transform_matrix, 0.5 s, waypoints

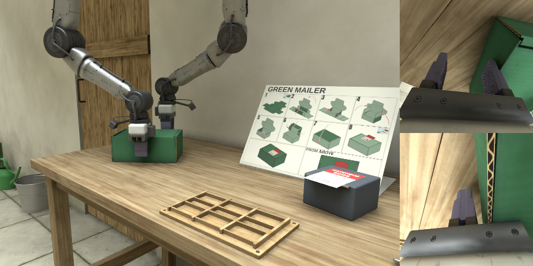R 23 -65 42, 0 0 -100, -99 -14 0, 0. L -202 -47 85, 0 0 -100, 99 14 0, 60. Base. Camera 938 347 291, -96 -22 -18, -22 97 0
right matrix: 0.144 -0.990 -0.002 0.023 -0.990 -0.144 0.002 -0.065 -0.002 0.001 -1.000 0.042; gripper: 0.000
left matrix: -0.145 0.989 0.000 -0.202 0.989 0.145 -0.001 -0.047 -0.001 0.000 -1.000 0.085; gripper: 0.060
base: 0.000 0.000 0.000

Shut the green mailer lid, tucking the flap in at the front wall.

right matrix: 0.145 -0.989 0.002 0.024 -0.989 -0.145 0.004 -0.065 -0.004 -0.002 -1.000 0.058
left matrix: -0.145 0.989 0.000 -0.210 0.989 0.145 -0.001 -0.037 -0.001 0.000 -1.000 0.101; gripper: 0.024
